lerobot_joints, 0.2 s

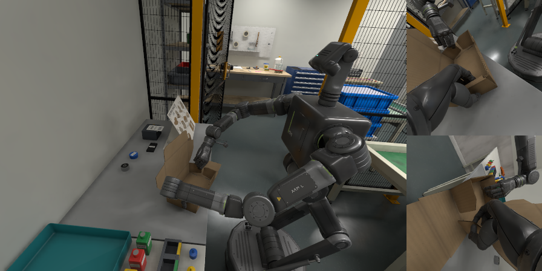R joints 59 43 -81 96 74 -35 -53, 498 -95 849, 47 2 -88, -4 100 0, 0, tips 18 36 106, 19 50 108, 7 45 63, -10 43 56, -22 42 51. L joints 53 17 -37 50 76 -91 -90, 527 146 832, 0 0 -100, 27 96 0, 17, tips 14 -32 124, 21 -63 125, 4 -64 123, -12 -65 121, -25 -63 109. Torso joints 339. Base. Camera 451 715 1523, 3 -87 -49, -100 -6 5
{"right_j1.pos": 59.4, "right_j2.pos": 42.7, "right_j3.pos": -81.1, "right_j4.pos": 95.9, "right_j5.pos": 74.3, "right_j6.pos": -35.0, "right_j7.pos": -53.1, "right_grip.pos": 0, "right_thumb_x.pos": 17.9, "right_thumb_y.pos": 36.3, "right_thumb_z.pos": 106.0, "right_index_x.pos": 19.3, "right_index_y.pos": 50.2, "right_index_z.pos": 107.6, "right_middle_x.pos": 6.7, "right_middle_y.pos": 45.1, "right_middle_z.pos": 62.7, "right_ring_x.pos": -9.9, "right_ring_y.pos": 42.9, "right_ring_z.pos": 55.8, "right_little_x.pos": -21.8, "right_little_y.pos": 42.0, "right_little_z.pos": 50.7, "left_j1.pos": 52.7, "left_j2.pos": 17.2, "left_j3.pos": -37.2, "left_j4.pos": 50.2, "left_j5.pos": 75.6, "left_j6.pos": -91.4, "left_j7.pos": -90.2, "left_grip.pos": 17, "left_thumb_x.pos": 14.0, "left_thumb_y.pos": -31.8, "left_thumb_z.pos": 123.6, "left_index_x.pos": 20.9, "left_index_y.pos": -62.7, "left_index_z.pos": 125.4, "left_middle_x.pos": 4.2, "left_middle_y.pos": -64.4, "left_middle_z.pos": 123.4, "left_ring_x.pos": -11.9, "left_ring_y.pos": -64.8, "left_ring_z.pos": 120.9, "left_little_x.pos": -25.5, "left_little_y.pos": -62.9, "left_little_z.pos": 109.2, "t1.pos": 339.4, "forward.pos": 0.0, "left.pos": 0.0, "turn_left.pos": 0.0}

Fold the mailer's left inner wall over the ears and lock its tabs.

{"right_j1.pos": 59.3, "right_j2.pos": 42.7, "right_j3.pos": -81.2, "right_j4.pos": 95.7, "right_j5.pos": 74.3, "right_j6.pos": -34.9, "right_j7.pos": -53.1, "right_grip.pos": 1, "right_thumb_x.pos": 19.9, "right_thumb_y.pos": 52.2, "right_thumb_z.pos": 95.1, "right_index_x.pos": 22.4, "right_index_y.pos": 38.0, "right_index_z.pos": 99.5, "right_middle_x.pos": 6.7, "right_middle_y.pos": 44.3, "right_middle_z.pos": 63.3, "right_ring_x.pos": -10.0, "right_ring_y.pos": 43.2, "right_ring_z.pos": 55.7, "right_little_x.pos": -21.0, "right_little_y.pos": 41.1, "right_little_z.pos": 51.3, "left_j1.pos": 53.3, "left_j2.pos": 16.5, "left_j3.pos": -37.8, "left_j4.pos": 48.7, "left_j5.pos": 75.3, "left_j6.pos": -91.6, "left_j7.pos": -91.3, "left_grip.pos": 4, "left_thumb_x.pos": 12.7, "left_thumb_y.pos": -36.7, "left_thumb_z.pos": 122.1, "left_index_x.pos": 16.9, "left_index_y.pos": -59.7, "left_index_z.pos": 124.3, "left_middle_x.pos": 3.7, "left_middle_y.pos": -63.4, "left_middle_z.pos": 122.9, "left_ring_x.pos": -11.9, "left_ring_y.pos": -64.8, "left_ring_z.pos": 120.8, "left_little_x.pos": -26.2, "left_little_y.pos": -62.9, "left_little_z.pos": 109.2, "t1.pos": 339.4, "forward.pos": -0.1, "left.pos": 0.1, "turn_left.pos": 0.0}
